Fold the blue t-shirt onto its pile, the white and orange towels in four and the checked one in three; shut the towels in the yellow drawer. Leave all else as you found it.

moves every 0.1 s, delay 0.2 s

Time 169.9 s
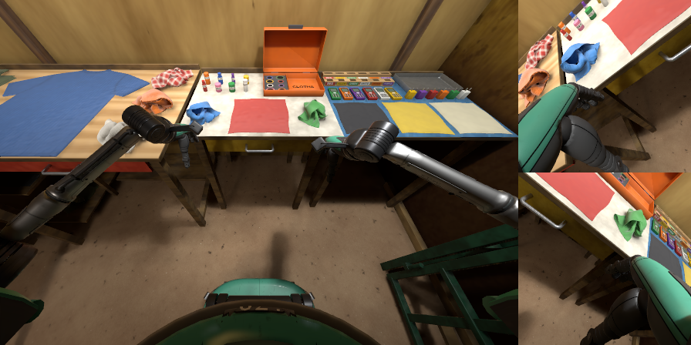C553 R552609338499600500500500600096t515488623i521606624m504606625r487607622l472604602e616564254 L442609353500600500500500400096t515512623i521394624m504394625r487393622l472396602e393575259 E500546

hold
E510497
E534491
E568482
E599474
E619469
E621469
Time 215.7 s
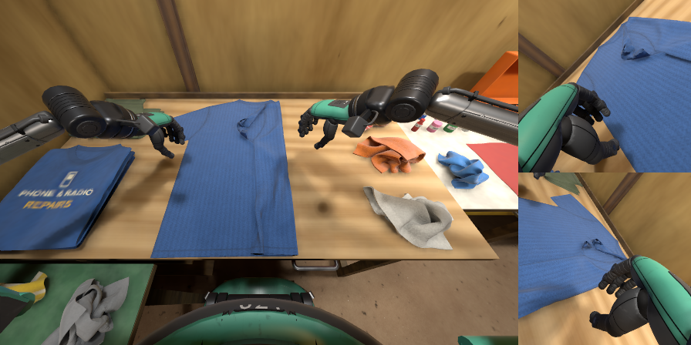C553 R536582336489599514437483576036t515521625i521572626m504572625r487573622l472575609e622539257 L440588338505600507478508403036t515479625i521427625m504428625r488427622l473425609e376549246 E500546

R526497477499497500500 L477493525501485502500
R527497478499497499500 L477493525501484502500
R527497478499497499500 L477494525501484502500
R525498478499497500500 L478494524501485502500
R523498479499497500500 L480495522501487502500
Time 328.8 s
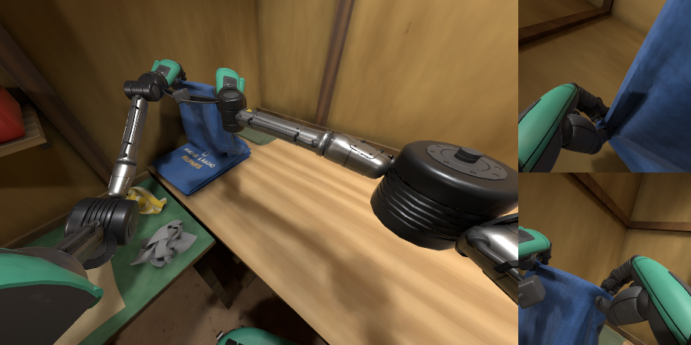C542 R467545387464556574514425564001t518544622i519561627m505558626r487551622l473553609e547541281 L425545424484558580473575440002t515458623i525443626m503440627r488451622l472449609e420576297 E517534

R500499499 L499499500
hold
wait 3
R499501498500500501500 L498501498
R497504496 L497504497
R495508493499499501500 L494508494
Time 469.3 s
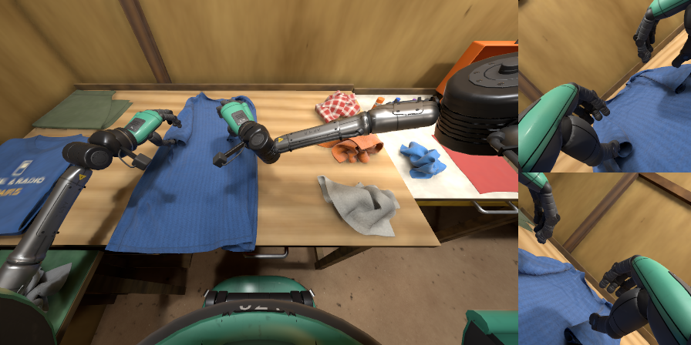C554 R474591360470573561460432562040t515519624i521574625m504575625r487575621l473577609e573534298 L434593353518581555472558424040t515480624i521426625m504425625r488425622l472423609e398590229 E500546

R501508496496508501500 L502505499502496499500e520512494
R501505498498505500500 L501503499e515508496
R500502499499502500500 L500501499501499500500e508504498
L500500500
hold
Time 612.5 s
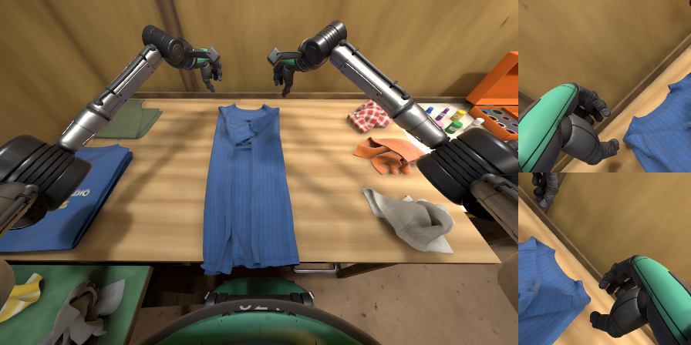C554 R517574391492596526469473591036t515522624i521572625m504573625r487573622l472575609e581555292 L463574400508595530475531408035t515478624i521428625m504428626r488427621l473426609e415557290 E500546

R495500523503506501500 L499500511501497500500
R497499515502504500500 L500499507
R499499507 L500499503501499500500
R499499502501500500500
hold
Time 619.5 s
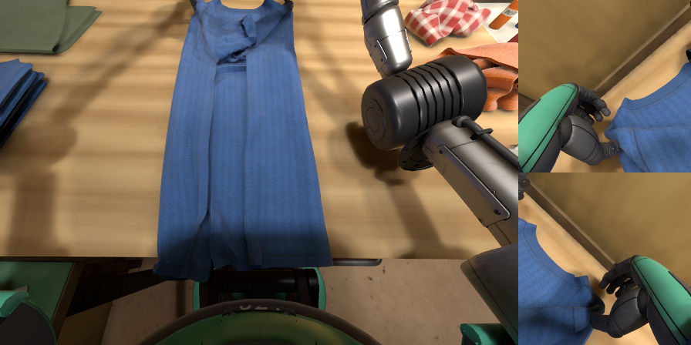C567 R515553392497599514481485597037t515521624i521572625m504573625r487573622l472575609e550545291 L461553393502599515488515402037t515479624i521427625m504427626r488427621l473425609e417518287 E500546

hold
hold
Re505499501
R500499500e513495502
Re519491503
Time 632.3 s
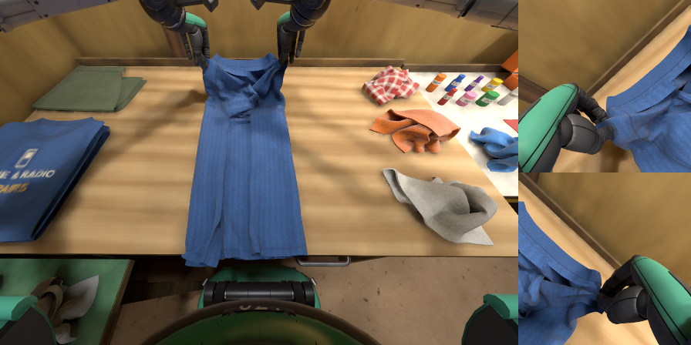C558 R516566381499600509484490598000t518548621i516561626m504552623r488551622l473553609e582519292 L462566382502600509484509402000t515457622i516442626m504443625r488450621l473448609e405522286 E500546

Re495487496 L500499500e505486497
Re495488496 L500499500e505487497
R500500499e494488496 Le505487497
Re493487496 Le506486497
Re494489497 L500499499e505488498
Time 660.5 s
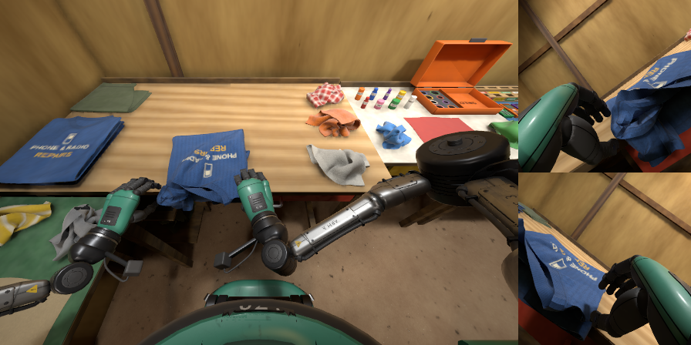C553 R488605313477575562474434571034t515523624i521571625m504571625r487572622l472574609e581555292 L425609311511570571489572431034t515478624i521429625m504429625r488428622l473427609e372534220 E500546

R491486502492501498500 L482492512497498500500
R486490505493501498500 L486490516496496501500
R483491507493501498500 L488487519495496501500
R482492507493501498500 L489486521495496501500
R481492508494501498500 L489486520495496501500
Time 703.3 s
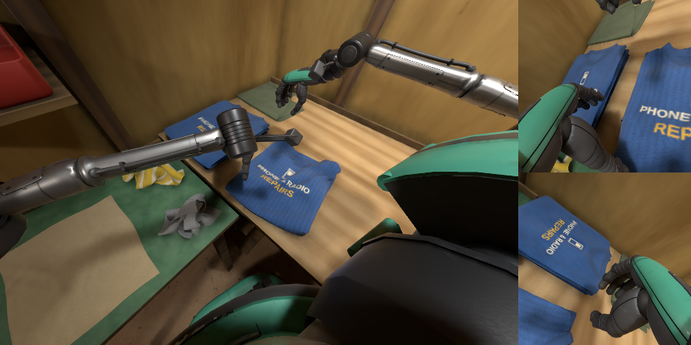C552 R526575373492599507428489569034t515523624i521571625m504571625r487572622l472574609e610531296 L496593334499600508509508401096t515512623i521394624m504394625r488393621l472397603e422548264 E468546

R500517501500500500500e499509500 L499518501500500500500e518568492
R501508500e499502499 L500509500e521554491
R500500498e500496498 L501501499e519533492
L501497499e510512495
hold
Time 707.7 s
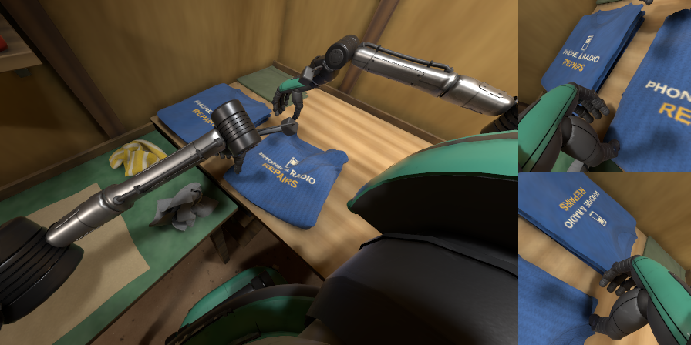C554 R528586368506600495426508567043t515518624i521576625m504576625r487577622l472579609e607534299 L491594324502600497532496405042t515480624i521424625m504423625r488423621l473421610e429569257 E468546

R500511499 Le498496501
R500511499 L500501500
R500511500 L499502500
R500509501
R500506500 L500501500
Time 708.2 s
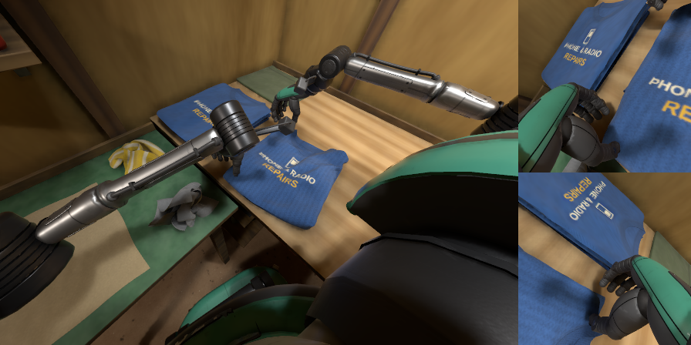C554 R528592368508599493426510567043t515518624i521576625m504576625r487577622l472579609e607536300 L490595323502600495535495407043t515482625i521424625m504424625r488423621l473421610e428567257 E468546

R500503500
R500501499
hold
R500500500
hold
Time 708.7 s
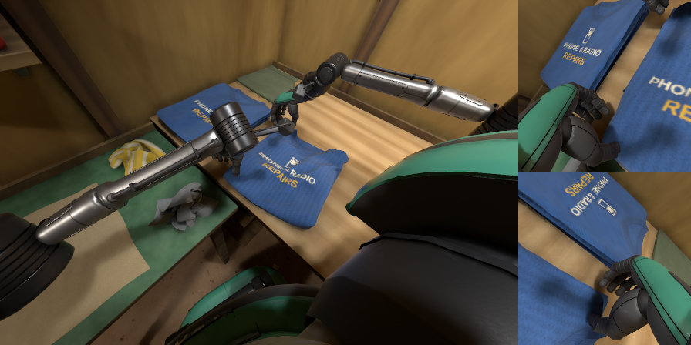C554 R528595368508600493426510567043t515518624i521576625m504576625r487577622l472579609e606536300 L490595324502600495535495406043t515482625i521424625m504424625r488423621l473421610e428567257 E468546

hold
R500501499 L500501500
R500502499 L500502500
R500504500 L500505499
R500507500 L500507499
R500509500 L500508500
R500509500 L500509500
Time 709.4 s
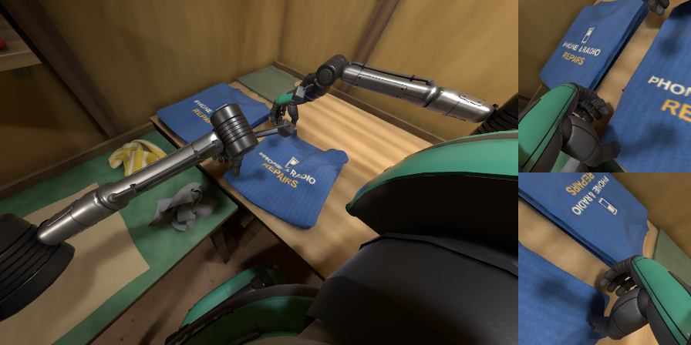C554 R528596368507600494426510567043t515518624i521576625m504576625r487577622l472579609e606537301 L490596323502600495535495406043t515482625i521424625m504424625r488423621l473421610e428567257 E468546

R500509500 L500509500
R500509500 L500509500
R500508500 L500509500
R500507500 L500508499t501501500
R500505500 L500505499
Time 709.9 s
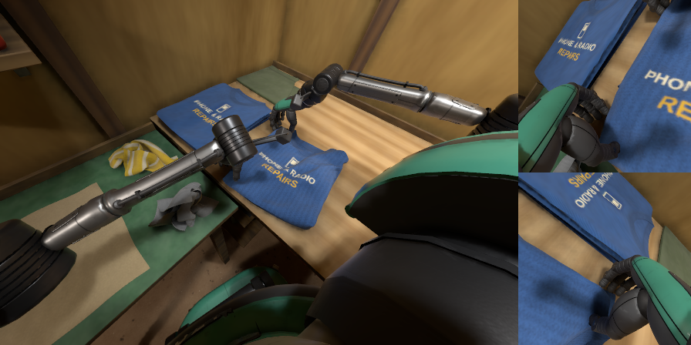C554 R528602368508599493426510567043t515518624i521576625m504576625r487577622l472579609e606538301 L490601324502600495535495407043t515482625i521424625m504424625r488423621l473421610e428569256 E468546

R500504500 L500504500
Lt500501500
hold
Rt500499500
hold
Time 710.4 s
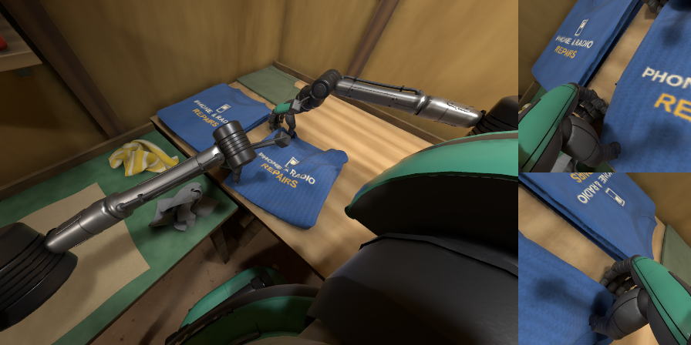C554 R528604368507600493426510567043t515518624i521576625m504576625r487577622l472579609e606539301 L490603324502600495535494407044t515483624i521424625m504424625r488423621l473421610e428570255 E468546

hold
hold
hold
hold
Rt500499501
hold
hold
hold
hold
hold
hold
Rt499499499
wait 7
Rt500500501
hold
hold
R500503501 L500504500
R500505501 L500506500
Lt501500501
R500504500t500501499
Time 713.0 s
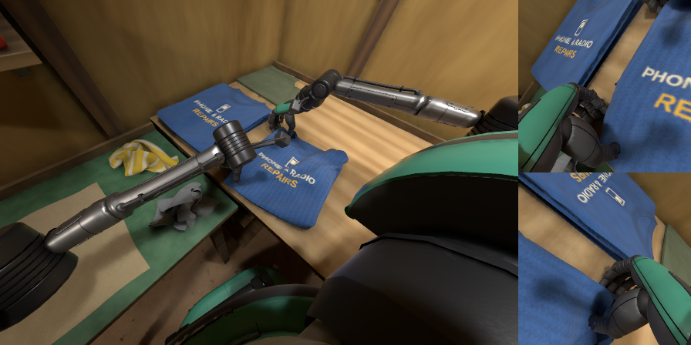C554 R528605369507600494426510567044t515517625i521576625m504576625r487577622l472579609e606539301 L490604324502600495535494407044t515483624i521424625m504424625r488423621l473421610e428570256 E468546

Ri499500500
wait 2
Rt500501500r500498500l500497500 Lt501499500r500504500l500502500
R501504500t501509500i500496500m500498500r500494500l500494500 Lt501494499i500503500m500501500r500507500l500506500
Rt501516498i500492499m500496499 L500506499t500499500i500501500m501500500r500502500l500501500
Rt502521496i500489499m500494499 Lt501495499i500502500m500501500r500503500l500504500
Rt502522495i500489498m500493499r500497500l500497500 Lt501498500i500502500m500503500r500499500l500500499
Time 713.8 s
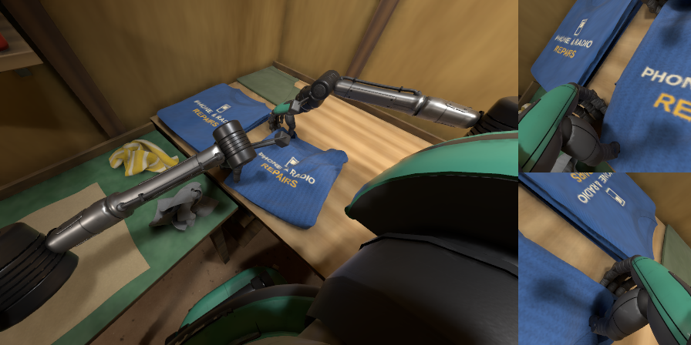C554 R528605369507600494426510567044t515517624i521576625m504576625r487575622l472576609e606539302 L490604324503600495535494407043t515482625i521424625m504424625r488426622l473423610e428570256 E468546

Rt501516496m500494499r500496500l500496500 Lt501495500i500503500m500501500r500503500l500504500
R500503500t500506499i500496500r500495500l500494500 Lt501501500i500501500r500499500l500499500
Rt500499501i500500501m500498500r500495500l500495500 Lt501497500i500501500m500501500r500502500l500502500
Rt500495502m500499501r500496500l500496500 Lt502490498i500505499m500503499r500504500l500504500
Rt500495502i500501500r500497500l500497500 L499505500t501497500i500501500m500503500r500501500l500501500
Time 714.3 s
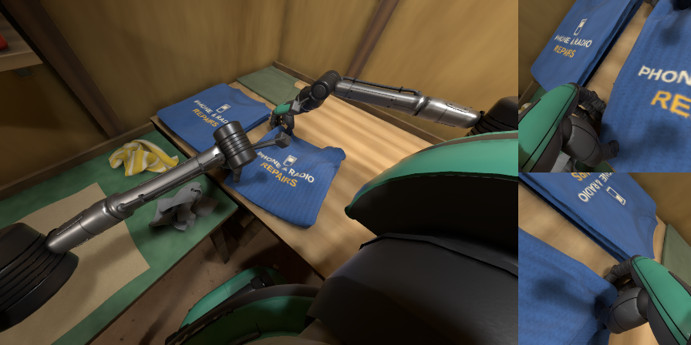C554 R528605368508600494426510567014t516537621i521563623m504567624r487568622l472570609e606539302 L491604324503600494535494407038t514480624i521428625m504426625r488428621l473426609e428570256 E468546

Rt500494502i500501500r500499500l500499500 Lt501496500i500502500m500501500r500503500l500503500
Rt499492503i500503501m500502501r500503500l500503500 Lt502488498i500505499m500502500
Rt499489503i500505501m500504501r500507500l500507500 Lt502478496i500511498m500505499r500503500l500503500
Rt499489502l500507500 Lt502477495
R501504500t500489502i500503500m500502500 Lt502484496i500507498m500505499r500503500l500503500
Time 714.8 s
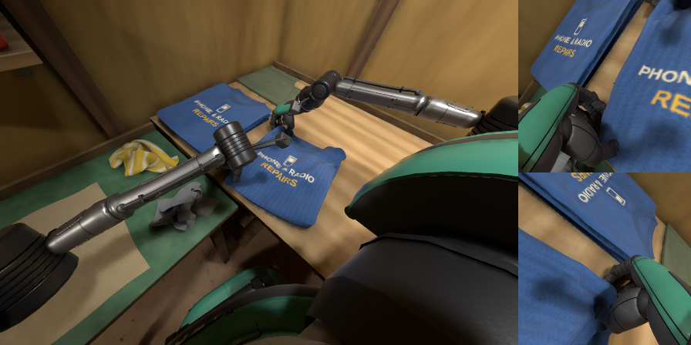C554 R528605369507600494426510567017t516534622i521566625m504567625r487564622l472566609e606539302 L491604323503600495535494407034t515479624i521431625m504428625r488432621l473430609e428570256 E468546

Rt500490501 Lt501494499i500504499r500505500l500505500
Rt500490501 Lt500502501i500501500m500502500
Rt500494501i500499500m500499500r500498500l500499500 Lt500504502i500500501m500500501
Rt500501501r500494500l500494500 L500504500t500505502i500499501l499500500
Rt501509499i500496499m500498499 Lt500508503i500497501m500499501r500497500l500497500
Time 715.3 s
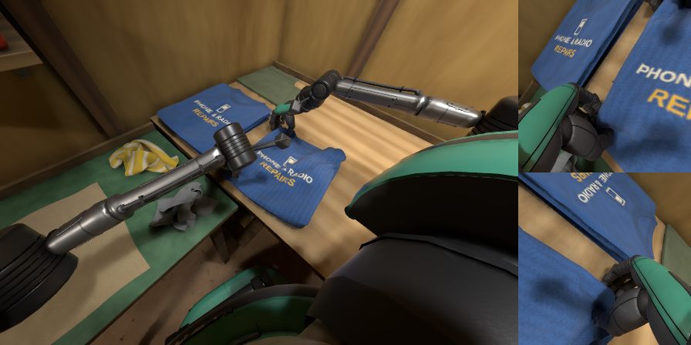C554 R528605369508600494426510567030t515525624i521570625m504570625r487571622l472573609e606539301 L491604323502600495535495406011t515462621i521439624m504434624r488437622l473435609e428571255 E468546

Rt500499500i500500501m500499500r500499500l500499500 L500504499t500511503i500494501m500498501r500494500l500494500
Rt500502500i500499500m500499500r500499500l500499500 Lt500511503r500494500l500494500
R500504500t500507499i500497500m500498500r500498500l500498500 Lt500513503
Rt501512497i500494498m500496499 Lt500512503i500501500m500501500r499500500l500501500
Rt501518495i500491497m500495498r500497500l500497500 Lt500512504r500501500l500502500
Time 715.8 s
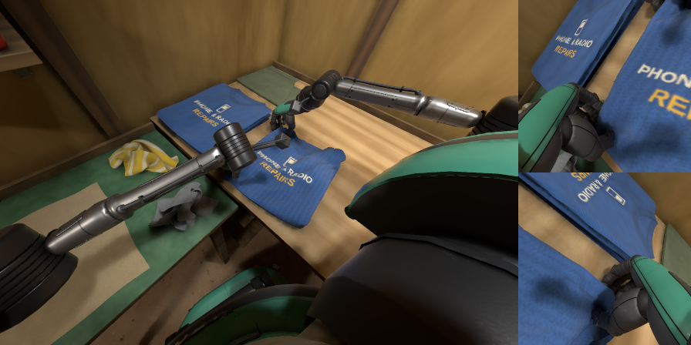C554 R528605368508599494427510567028t515526624i521568626m504569625r487566622l472569609e606539301 L490604324502600495535495407018t515465622i521433625m504432625r488433621l473431609e428571255 E468546

R501504500i500493498m500495499l500497500 Lt500510503l500501500
Rt502517495i500492498m500495499 L501505498t500503501r500506500l500505500
R500503500r500498500 Lt501493498i500506499m500504499r500507500l500506500
Rt501511496m500496499r500497500l501498500 Lt502485495i500510497m500506498
Rt501507498i499495499l500498500
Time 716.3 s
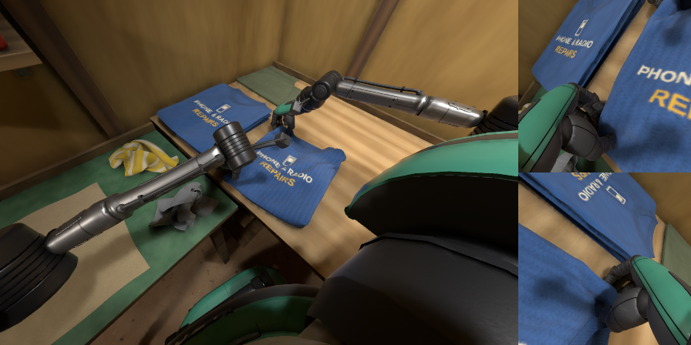C554 R529605368508599494427510567009t516538621i521561623m504563624r487563622l472564609e606538301 L490603323502600495535495407020t515469624i521434625m504433625r488434622l472432609e428570255 E468546

Rr500497499l500497500 Lt502484494i500509497m500505498l500502500
R500503500 Lt502487496r500501500
Rt502512496i500491498m500496499r500497500 L499504500t503483493i499510497m500505499
Rt502516494i500489497m500495499 Lt503481492i499512496m500506498r500502500l500501500
R501504499t503521490i500486495m501493498l500499500 L500504500t503479490i499514495m500508498r500502500l500502500
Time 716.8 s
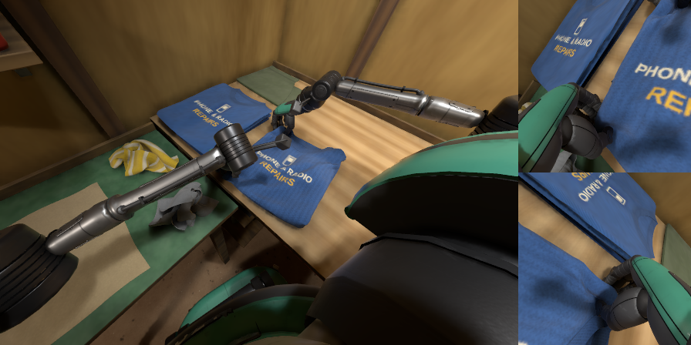C554 R529605368507600494426510567007t515539621i520561624m504561624r487560622l472561609e606538301 L491604323502600495535495406005t515459620i521441624m504438624r488440621l472438609e428571255 E468546

Rt503524489i499485494m501492497r500497499 L500504500t503479490i499515495r500502500
Rt503523489l500498500 Lr500502500l500503500
Rt503523489i499484494m500492497 Lt503478490i499516494m501508497r500502500
Rt504524488i500483494r501497499 L500504500t503477489i500517494m501509497r500502500l500502500
Rt504525488m500492497 L500504499r500502500l500502500
Rm500491497r500496499l500499500 Lt503476488i500518493m500510497r500502500
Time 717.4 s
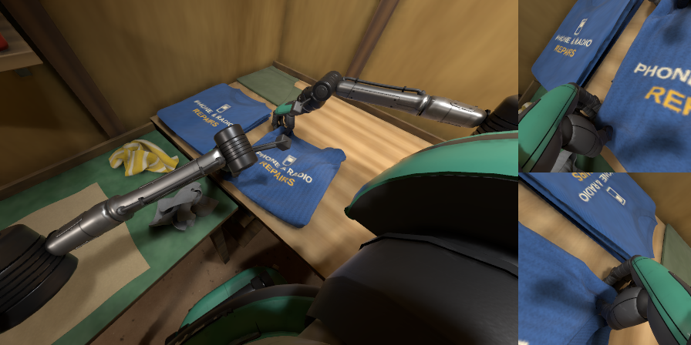C554 R529605368507600494426509567004t515541622i520560624m504560624r487559622l472559609e606538301 L491604323502600495535495406002t515457621i520441625m504440624r488443622l472441609e428571255 E468546

R501504499i499482493 Lt503476488r500503500l500502500
Rt503526487l500498500 Li498519492
Ri499481493m501491496r501496500 Lm501511496
Ll500501500
Rr501496499 Lt503476487r500502499
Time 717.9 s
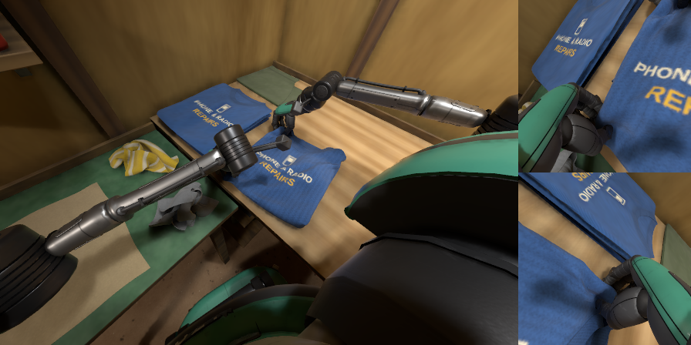C554 R529605368507600494426509567004t516541622i521561625m504559625r487558622l472557609e606538301 L491604322502600496535495406001t516456621i522441625m503440625r487445622l472444609e428571255 E468546

Rt503527487m500490496 Lt503475487
hold
Rl500499500
Rt503528486i498480492r500496499 Li498520492l500501500
Rm501490496
Lr500502500
Lm501511495
hold
R501503499l500499500 L500504500
R500501500500500501500 L500502500500500500500
R500497500502500502500 L500498501502500501500
R499492501503500503500i497480492 L499493501503500502500
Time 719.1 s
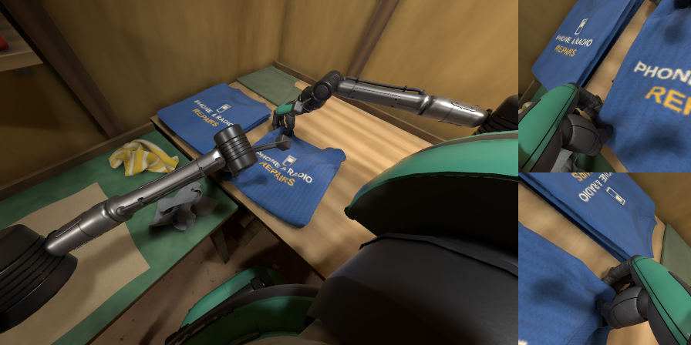C554 R529604368507600494426509567004t517540622i523560625m504558625r487556623l472555609e607537301 L491604322502600496535495406001t516456621i523441626m505441626r487447622l472446609e428571255 E468546

R498487501504500505500m501490495 L498488501505500502500
R498484502505500506500r501496499 L498484502506500502500m500511495
R498482502505500506500 L497483502506500502500e496491503
R497482502505500506500 L497482502506500502500e496490504
R497483502505500506500 L497484502506500502500
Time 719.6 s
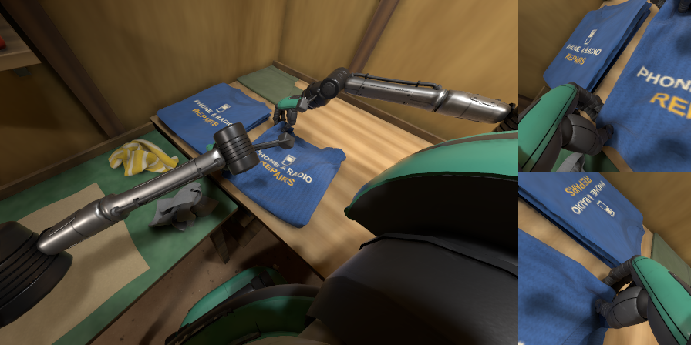C554 R528598368499600501426499567003t516541622i521560626m504558625r487555623l472554609e609533298 L490598323499600503535504406000t517456621i523441626m505441626r487448622l472446609e427569255 E468546

R498485502505500505500i499479492 L498485502506500502500t503475487
R499487502504500504500 L498487502505500502500
R499491501503500503500t503529486 L499491501
R499495501502500502500 L500495500501500501500m500511495
R499498500t503529485i498479491m500489495r500496499l500499500 L500498500t503475487
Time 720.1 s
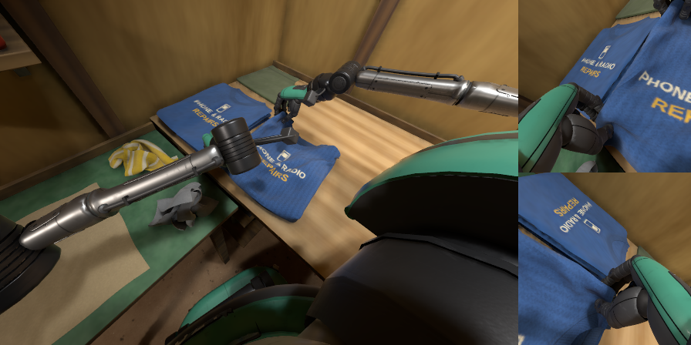C554 R527590370490599509427487567003t516540622i522560626m505558625r487555623l472554609e611527294 L488590325495599513535514407000t517456621i523441626m505441626r487448622l472446609e425565257 E468546

R500499500t503529485i498478491 Li496521491
Lr500501500l500501500
Lt503475487
Rt503530485
hold
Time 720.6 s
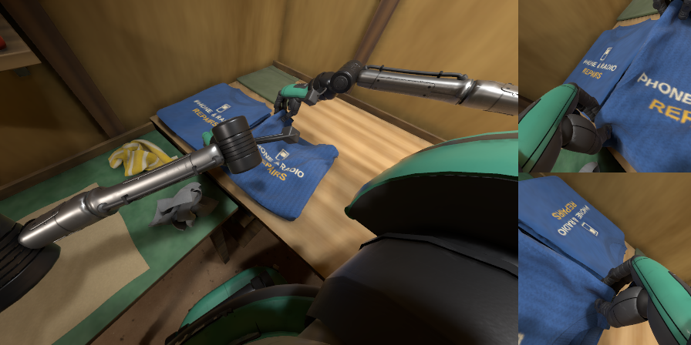C554 R527589370489599511427485567003t517541623i523560626m504558625r487555623l472553609e611526294 L488589325494599514535515407000t514456621i516440626m504442625r487448622l472446609e425565257 E468546

L500501500
hold
Rr501496498
Rl501499500
hold
Rr501492497
Rr501493497
Rr501493497
Rm501489495r501494497
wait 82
L499499500
R499498501 L498497501
R497495503501500501500 L497495502
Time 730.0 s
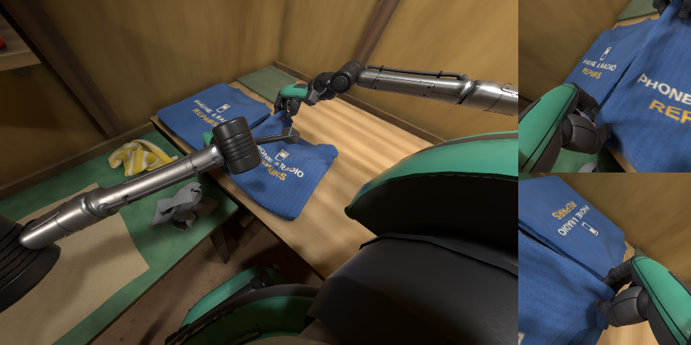C554 R527589370489599510427485567003t517541623i523561627m505557626r487552622l473552609e611526294 L488590325494599514535515407000t515455621i516440626m504442625r487449622l472447609e425565257 E468546

R495491505 L495492505
R493488507501500502500 L493489507
R490486510502500502500 L491486509
R489486511502500502500 L489485510501500500500
R488487511503500503500 L488486511502499500500
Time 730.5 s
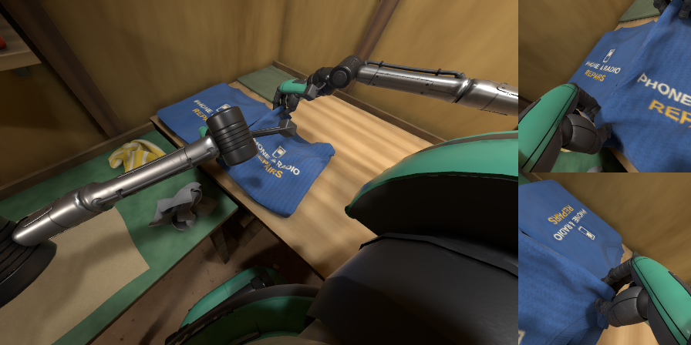C554 R525586372487599511427483566003t517541623i523561627m505557626r487552622l473552609e610528295 L486587327494599514535515407000t515455621i516440626m504442625r487449622l472447609e424564257 E468546

R488487512503500503500 L487488511503499501500
R487488512503501503500 L487489511504499501500
R486488512503501503500 L486489512504500501500e492491500
R486490512503501503500 L485489512503500502500
R486490513503501503500 L486489512503499502500
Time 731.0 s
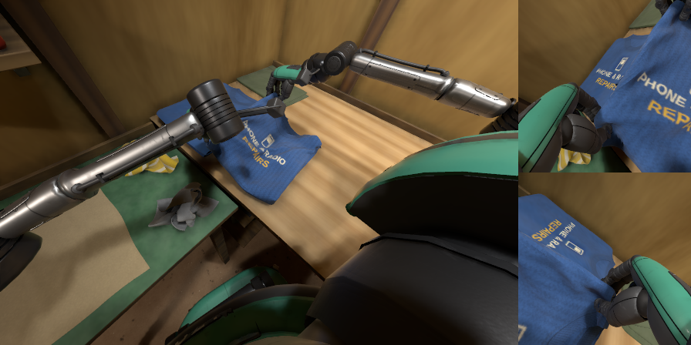C554 R518579379483597516428476566003t517541623i523561627m505557626r487552622l473552609e607534299 L480580333493598518535519408000t515455621i516440626m504442625r487449622l472447609e422561257 E468546

R486490513503501503500 L486490512504499501500
R486490512503500503500 L486491513504500501500
R486491512503500503500 L485491513504500501500
R486492513503501503500 L485492513504499501500
R485494513503501503500i497477490 L485494512504499502500
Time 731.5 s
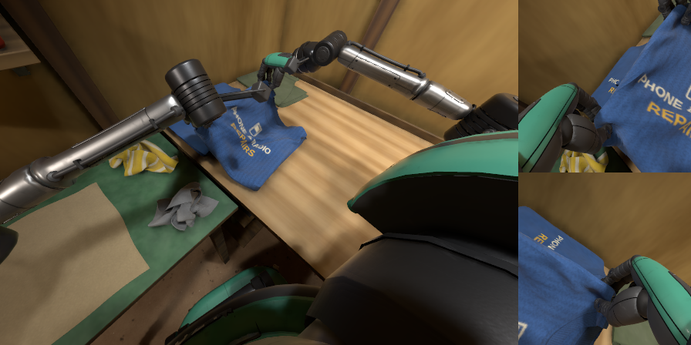C554 R510574386478595521430470565003t517541623i523561627m505557626r487552622l473552609e602542305 L472574340491597524535525410000t515455621i516440626m504442625r487449622l472447609e418557257 E468546

R485495513503501503500 L485495513503499502500
R485498513503501503500 L484497513503499501500
R485499514503501503500 L484499514503499501500e495496498
R485500514504501503500m500488494 L484501514503499501500e496496498
R484500513504501503500 L484500514503499501500
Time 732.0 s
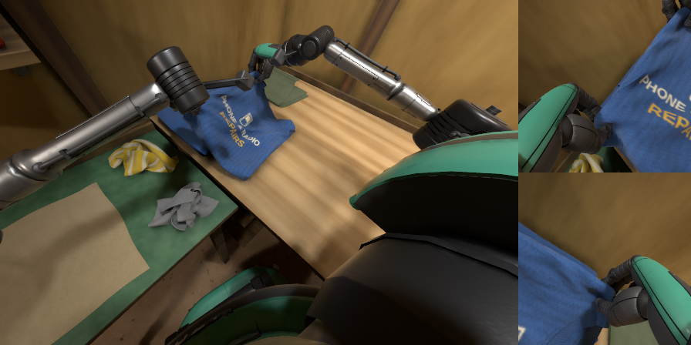C554 R502571393473593526433463564003t517541623i523560626m505558626r487551621l473552609e595548310 L464571347488595529536532412000t515455621i516440626m504442625r487449622l472447609e416555256 E468546

R484501513503501503500 L484500513503499501500
R485501513503501503500 L484501513503499501500
R486501513503501503500 L486501513
R488501511503501503500 L487500512502499501500
R491500508 L491500508
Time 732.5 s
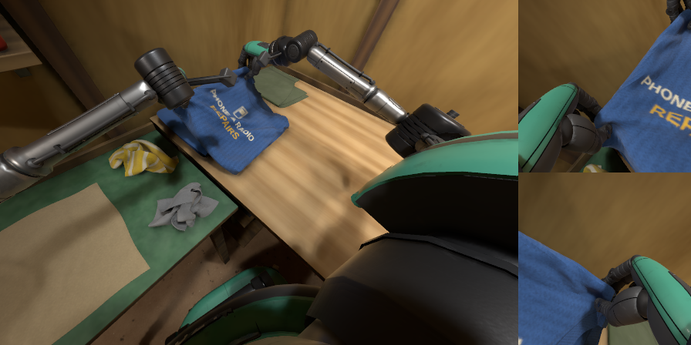C554 R494572401469590531436456563003t517541623i523560626m504558626r487550621l473552609e586554315 L455572355485593534537537415000t515455621i516440626m504442625r487449622l472447609e414555255 E468546

R495500505502500501500 L495500504502500500500
R497499502 L497500502
hold
L500499500
hold
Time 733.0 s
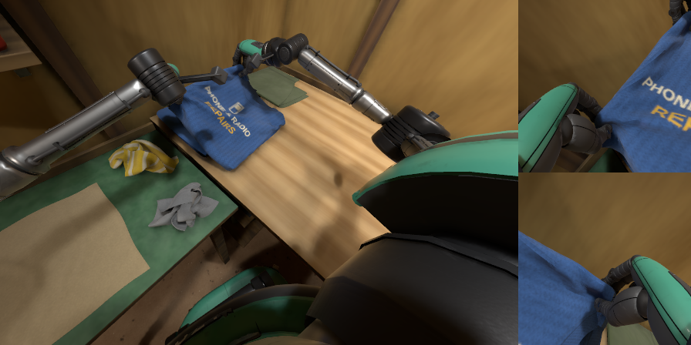C554 R489572405467588535438452562003t517541623i523560626m504558626r487550621l473552609e581556317 L451572359485592536537539416000t515455621i516440626m504442625r487449622l472447609e414555255 E468546

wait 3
R500499499 L500499499
hold
hold
L500499500
hold
hold
R499500501 L499500501
R497500502500500501500 L497501502501500501500
R494501505501501502500 L493502504
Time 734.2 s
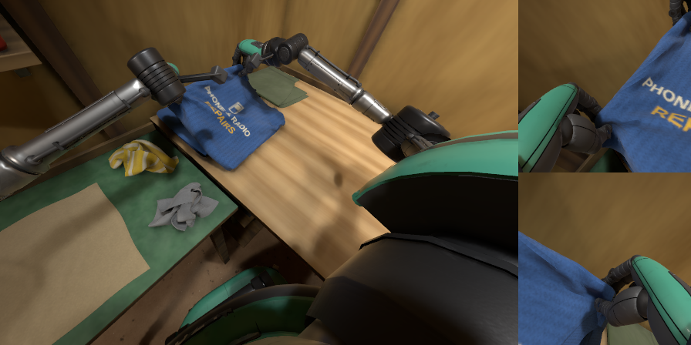C554 R489572405466588535438452562003t517541623i523560626m504558626r487550621l473552609e581556316 L451572359485592536537539416000t515455621i516440626m504442625r487449622l472447609e414555255 E468546

R491503507 L490503507502499501500
R488504508502501502500e489502505 L488503509503499501500
R487504509503500502500 L488504510503499501500e498499499
R488504510503500502500 L487504510503499501500e498498499
R488505510503501503500 L487504510503499502500
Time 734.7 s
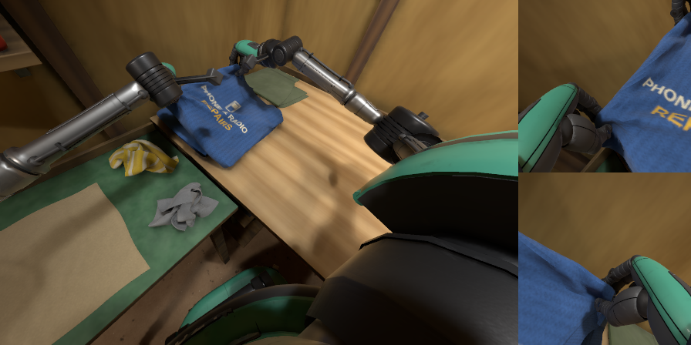C554 R485573408465586536440449562003t517541623i523560626m504558626r487549621l473552609e578557318 L447573363483591539537542417000t515455621i516440626m504442625r487449622l472447609e414555255 E468546

R488505509503501503500 L488505509503500502500
R488506509503501502500 L488506509504500501500
R488506509502501502500 L487507509503499501500
R488507509502500502500 L487507509502498501500
R489508509 L489508510502499501500
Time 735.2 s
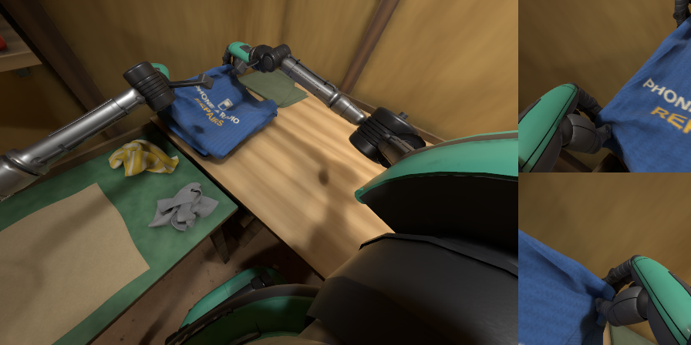C554 R479576413461583541443444559003t517542623i523560626m504558626r488549620l473552609e570560320 L440576368480588543536548420000t515455621i516440626m504442625r487449622l472447609e413556254 E468546

R490509509502500501500 L489509509502499501500
R490509508502501502500 L490509508502499501500
R490510508 L490509508502499501500
R491511508501500501500 L490510508502499500500
R492511508 L491512508
